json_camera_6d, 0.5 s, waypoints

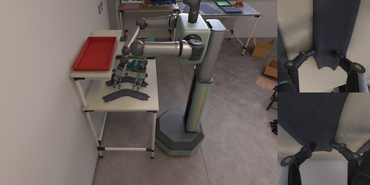R -235 -95 1638, -47 79 39, 41 59 -69, 33, tips 0 -27 144, 23 103 129, 0 23 146, -23 99 133. L 22 -82 1614, -5 70 72, 52 -59 62, 35, tips 0 25 145, 23 -103 129, 0 -28 146, -23 -103 129. Base. Camera 1039, -2 -74 -67
{"right": {"position": [-0.235, -0.095, 1.638], "rotation": [0.777, 0.168, 0.606, 0.413, 0.590, -0.693], "gripper": 0.033, "thumb": [0.000, -0.027, 0.144], "index": [0.023, 0.103, 0.129], "middle": [0.000, 0.023, 0.146], "ring": [-0.023, 0.099, 0.133]}, "left": {"position": [0.022, -0.082, 1.614], "rotation": [-0.855, -0.402, 0.328, 0.516, -0.594, 0.617], "gripper": 0.035, "thumb": [0.000, 0.025, 0.145], "index": [0.023, -0.103, 0.129], "middle": [0.000, -0.028, 0.146], "ring": [-0.023, -0.103, 0.129]}, "base": [0.000, 0.000, 0.000]}

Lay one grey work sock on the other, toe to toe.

{"right": {"position": [-0.237, -0.096, 1.645], "rotation": [0.781, 0.165, 0.602, 0.422, 0.572, -0.703], "gripper": 0.019, "thumb": [0.000, -0.021, 0.144], "index": [0.023, 0.103, 0.129], "middle": [0.000, 0.016, 0.146], "ring": [-0.023, 0.102, 0.129]}, "left": {"position": [0.025, -0.082, 1.619], "rotation": [-0.855, -0.400, 0.329, 0.515, -0.590, 0.621], "gripper": 0.020, "thumb": [0.000, 0.018, 0.145], "index": [0.023, -0.103, 0.129], "middle": [0.000, -0.020, 0.146], "ring": [-0.023, -0.103, 0.129]}, "base": [0.000, 0.000, 0.000]}
